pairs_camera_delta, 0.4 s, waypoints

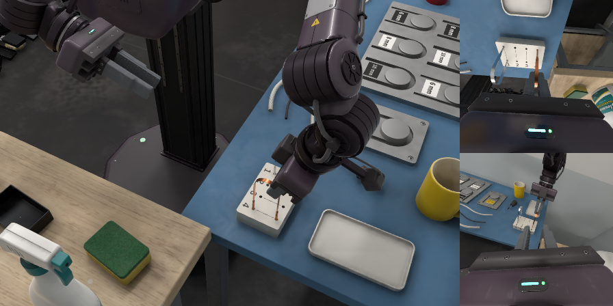R -125 -105 710, 83 53 14, -20 54 -82, 26. L 77 57 762, -34 45 83, -48 68 -56, 6. Camera 1597, 0 -64 -77

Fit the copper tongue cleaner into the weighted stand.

R: position x=+0 y=+0 z=+0 rotation rx=-0.1 ry=-0.1 rz=-0.2 | L: position x=+0 y=+0 z=+0 rotation rx=-0.1 ry=-0.4 rz=+0.4 grip=+19
